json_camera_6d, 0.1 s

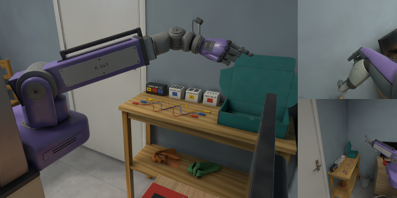R 314 -154 727, 91 29 28, 23 21 -95, 44, tips 15 5 120, 16 91 122, 6 36 87, -9 31 78, -19 32 71. Base. Camera 531, -1 -93 -38
{"arm": {"position": [0.314, -0.154, 0.727], "rotation": [0.339, -0.933, -0.123, 0.227, 0.208, -0.951], "gripper": 0.044, "thumb": [0.015, 0.005, 0.120], "index": [0.016, 0.091, 0.122], "middle": [0.006, 0.036, 0.087], "ring": [-0.009, 0.031, 0.078], "little": [-0.019, 0.032, 0.071]}, "base": [0.000, 0.000, 0.000]}

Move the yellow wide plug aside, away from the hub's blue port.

{"arm": {"position": [0.320, -0.155, 0.780], "rotation": [0.310, -0.951, -0.020, 0.377, 0.142, -0.915], "gripper": 0.031, "thumb": [0.015, 0.014, 0.107], "index": [0.016, 0.081, 0.109], "middle": [0.006, 0.037, 0.087], "ring": [-0.009, 0.031, 0.078], "little": [-0.018, 0.032, 0.072]}, "base": [0.000, 0.000, 0.000]}
